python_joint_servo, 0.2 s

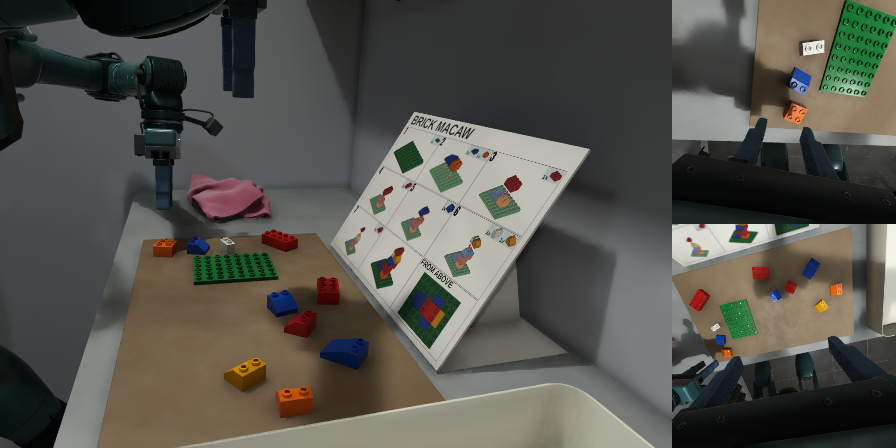R joints 102 26 -69 98 -74 114 -103, 407 -91 308, 0 0 -100, 0 -100 0, 110. L joints 73 64 -76 135 -92 85 -113, 313 189 96, -2 -18 -98, -6 -98 18, 44. Torso joints 347. Base. Camera 349 -644 327, 30 90 -31, 95 -30 6
right.servo_j([1.778, 0.462, -1.196, 1.716, -1.297, 1.997, -1.792])
right.gripper.move(0.110)
left.servo_j([1.272, 1.121, -1.329, 2.362, -1.598, 1.484, -1.980])
left.gripper.move(0.044)
torso.move(0.347)
base.move(0.000, 0.000, 0.000)

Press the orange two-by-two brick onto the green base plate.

left.servo_j([1.379, 1.053, -1.429, 2.362, -1.600, 1.510, -1.989])
